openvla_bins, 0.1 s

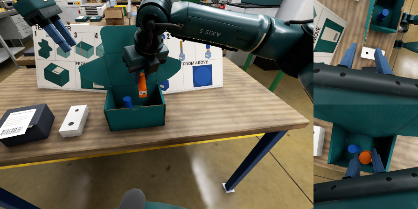R -51 -86 456, -23 43 87, 85 -35 39, 24. L -269 -183 430, 35 68 64, 13 64 -75, 42. Base. Camera 407, 0 -76 -65

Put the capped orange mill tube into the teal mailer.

128 138 138 128 128 128 2 128 128 128 128 128 128 97 128 128 128
